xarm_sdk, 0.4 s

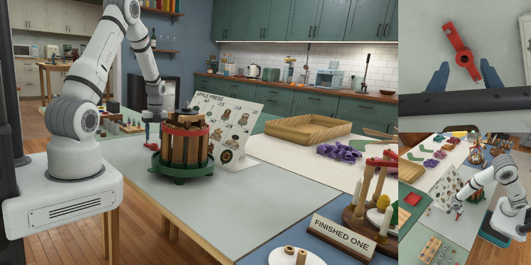R 473 249 63, 0 0 -100, 96 -27 0, 52. Base. Camera -151 -797 428, 63 73 -26, 77 -63 7
arm.set_servo_cartesian([472.6, 249.1, 62.9, -179.9, -0.2, 74.2])
arm.set_gripper_position(402)
base.move(0.0, 0.0, 0.0)

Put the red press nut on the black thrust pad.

arm.set_servo_cartesian([472.3, 248.9, 27.6, -180.1, -0.6, 74.2])
arm.set_gripper_position(194)
base.move(-0.1, 0.0, 0.0)
